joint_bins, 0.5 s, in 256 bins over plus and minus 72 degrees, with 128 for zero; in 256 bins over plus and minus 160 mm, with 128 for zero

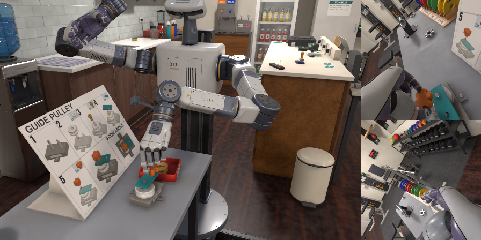R joints 115 51 -67 120 -116 92 -16, 537 -161 485, 76 62 -20, 52 -77 -38, 96, tips 15 -12 123, 21 106 124, 4 106 125, -13 107 122, -28 104 102. L joints 76 25 -68 93 44 -88 60, 639 72 111, 0 0 -100, -100 -2 0, 18, tips 15 -24 124, 15 -70 125, 6 -45 63, -11 -42 56, -22 -42 51. Torso joints 617. Camera 1271 385 553, -87 -31 -39, -33 94 0

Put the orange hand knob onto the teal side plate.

128 128 128 128 128 128 128 255 128 128 128 128 128 128 128 128 128 128 128 128 128 128 128 130 113 125 114 118 109 158 7 128 128 128 128 128 128 128 128 128 128 128 128 128 128 128 128
